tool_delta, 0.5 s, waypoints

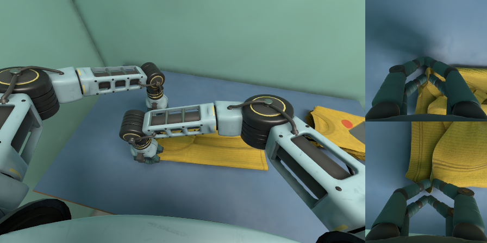R -125 558 211, -1 100 0, 100 1 -9, 0, tips 18 2 128, 19 17 129, -19 7 128, -19 -2 128. L -102 557 406, -1 100 0, 100 1 -9, 0, tips 19 1 131, 19 -7 132, -19 -5 128, -19 11 128. Base. Head 6 56. Camera 587, 0 83 56, 100 0 0

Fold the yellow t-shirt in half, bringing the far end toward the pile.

R500528463505500500500t500524482i500461474m500464470r500535468 L500527463505500500500t500469475i500544459m500535471r500464473 B500500500
